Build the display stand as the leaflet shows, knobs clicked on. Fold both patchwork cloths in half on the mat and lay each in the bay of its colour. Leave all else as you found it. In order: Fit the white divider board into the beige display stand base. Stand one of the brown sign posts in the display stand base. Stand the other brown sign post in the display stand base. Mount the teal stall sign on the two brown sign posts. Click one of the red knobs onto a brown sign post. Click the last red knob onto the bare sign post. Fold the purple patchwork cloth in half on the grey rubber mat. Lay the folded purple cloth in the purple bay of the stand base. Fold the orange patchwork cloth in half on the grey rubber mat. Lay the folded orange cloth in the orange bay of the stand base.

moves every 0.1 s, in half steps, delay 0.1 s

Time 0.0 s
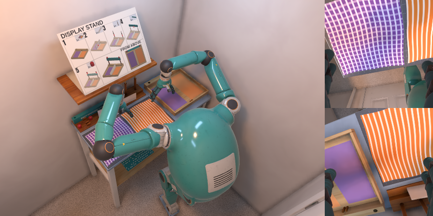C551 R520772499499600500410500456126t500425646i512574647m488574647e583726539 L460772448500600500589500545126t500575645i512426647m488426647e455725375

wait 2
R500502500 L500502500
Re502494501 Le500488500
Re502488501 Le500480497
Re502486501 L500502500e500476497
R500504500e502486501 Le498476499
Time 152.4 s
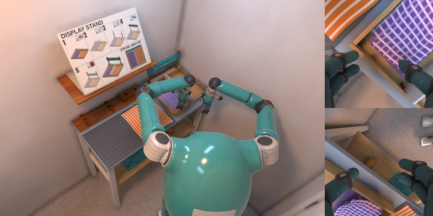C551 R591793498496600507494506400059t500461645i512537646m488538647e658740457 L550794504491599510504490599059t500539645i512462646m488463647e492732459

R534512489492470494500 L521508426488474486500
R524508492494480496500 L513506446490482490500
R512504496496490498500 L507502472494490494500
L502502492
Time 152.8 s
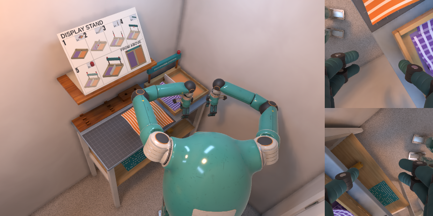C551 R598795495500600501517501401059t500461645i512537646m488538647e662739455 L554796488499600501484499599059t500539645i512462646m488463647e487734457

R500500500
hold
hold
hold
hold
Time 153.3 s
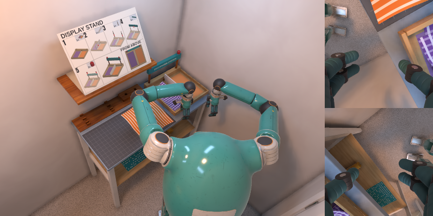C551 R598796495500600500518500402059t500461645i512537646m488538647e662739455 L555796487500600500482500598059t500539645i512462646m488463647e486735457

R498500500
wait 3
B500500503
B502502513
B504504527
R498500502 B506506541
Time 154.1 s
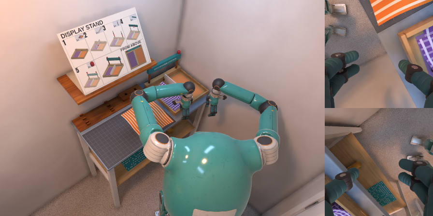C551 R596796496500600500519500402059t500461645i512537646m488538647e660739457 L553796486500600500481500598059t500539645i512462646m488463647e485735456

B507507552
B508508561
B509509568
B509510572
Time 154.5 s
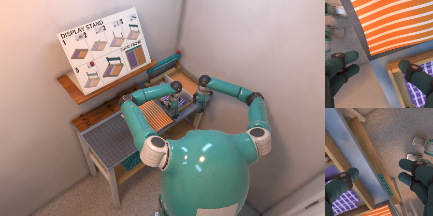C551 R574796501500600500534500406059t500461645i512537646m488538647e643739472 L532796485500600500466500594059t500539645i512462646m488463647e470735445

B509510572
B509509571
B509508565
B508508557
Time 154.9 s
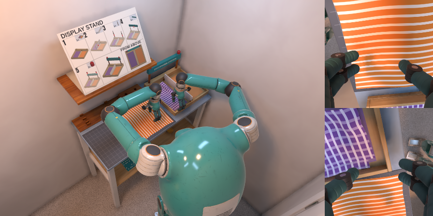C551 R541796503500600500554500416059t500461645i512537646m488538647e615739490 L504796478500600500446500584059t500539645i512462646m488463647e452735424

B506507546
B504505534
B503502522
hold
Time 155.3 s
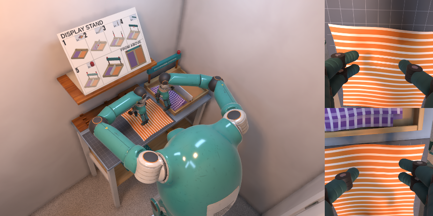C551 R518796499500600500566499425059t500461645i512537646m488538647e594739498 L485796470501600500434500576059t500539645i512462646m488463647e442735409

hold
hold
hold
hold
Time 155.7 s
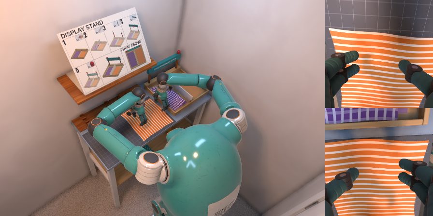C551 R517796499500600500567500425059t500461645i512537646m488538647e592739498 L484796469500600500433500575059t500539645i512462646m488463647e442735408

hold
R501504503 L499504502
R503522509500502500500 L492520505500502500500
R504542517498504499500 L486540507498504499500
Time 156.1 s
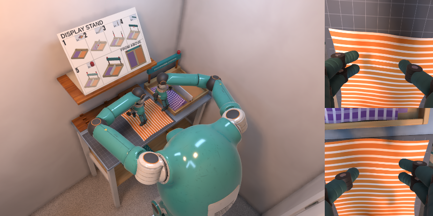C551 R517796499500600500567500425059t500461645i512537646m488538647e592739498 L484796469500600500433500575059t500539645i512462646m488463647e442735408

R504552519 L483550508
R505552518500502500500 L486552507498502499500
R503546509500502500500 L492546505500502500500
R501538503 L497538501
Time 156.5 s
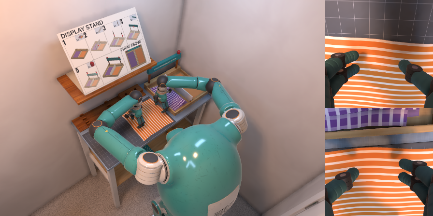C551 R518806503500600499565499424059t500461645i512537646m488538647e592744497 L481806471501600499435502576059t500539645i512462646m488463647e443740408

R500530500 L500528500
R500522500 L500520500
R500512500 L500512500
L501510498
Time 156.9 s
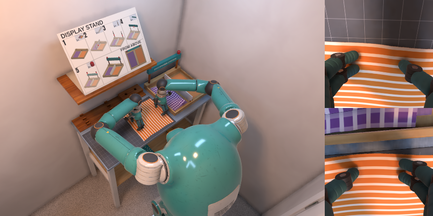C551 R518813504501600499565499424059t500461645i512537646m488538647e592747496 L480812471501600499435501576059t500538645i512462646m488462647e444743408

Lt500501501
hold
Lt500501501m500499500
R500506500 Li500499501
R500508500i500501501m500501500
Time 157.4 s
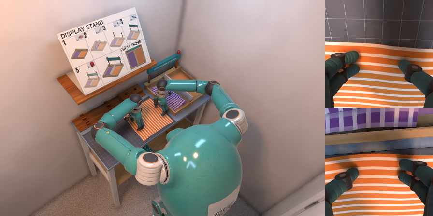C551 R518813503500600499565499424060t500461645i512538646m488538647e592747496 L481812471501600500435501576059t500538645i512462646m488463646e444743408

Lt500502500
hold
Rt500500501
Lm500498500
Rt500504500i500496500m500496500 Lt500497501i500504501m500503501
Rt500505500i500495500m500495500 Lt500495500m500505500
Li500505500
Rm500495500 Lt500495500i500505500m500505500
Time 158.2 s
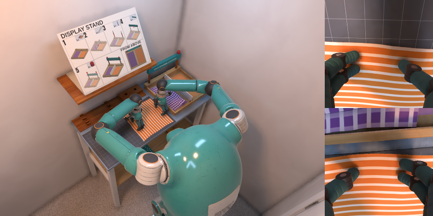C551 R518813504500600499565499424058t500462646i512538647m488535647e592747496 L481812471501600499435501576056t500537646i512463646m488465647e444743408

Rt500505500m500495500 Lt500495500m500505500
Rm500495500 Li500501500m500505500
Rt500501500i500499500m500495500 Lt500495500m500505500
Rm500495500 Lt500495500
Rm500495500 Lt500495500i500500501m500501500
Lt500494500
Rt500501500m500495500 Lm500501500
Lt500494500m500501500
hold
Rt500505499i500496500m500496499 Lt500494500i500501500
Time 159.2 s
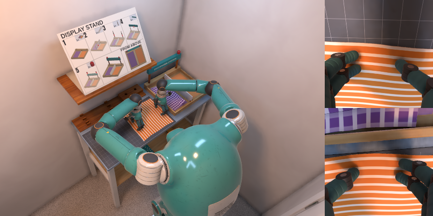C551 R518813503500600499565499424056t500461646i512537647m488533647e592747496 L480812471501600499435501576052t500532646i512462647m488465647e444743408

Rt500511498i500493499m500492498 Lt500493499i500501500
Rt500515497i500489498m500489497
Rt500514497i500488498m500490498 Lt500493499i500501500
Rt500511498i500486499m500492499 Lt500494500
Rt500507499i500486499m500493500 Lt500494500
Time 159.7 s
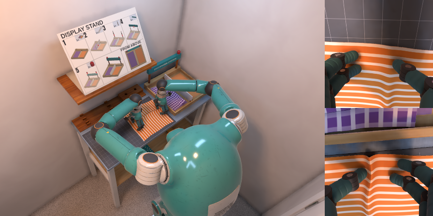C551 R518813503501600498565498424036t500475643i512535645m488523644e592748496 L480812471501600500435501576048t500529646i512462646m488466647e444743408

Rt500505500i500485499m500494500
Rt500505500i500485499m500494500 Lt500493499
Rt500505499i500485498m500495499 Lt500493499
R498508503502500501500t500505499i500486498m500495499 Lt500493499
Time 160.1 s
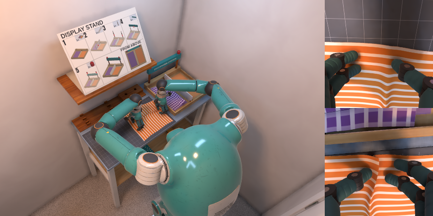C551 R518813503501600498565498424023t500482642i512529646m488515644e591748496 L480812471500600500435500576046t500527646i512461646m488465647e444743408

Rt500504499i500486498m500495499 Lt500493499
Rt500504500
Rt500503500i500487498m500497500 Lt500494499
Rt500503500i500487498m500497500 Lt500494500
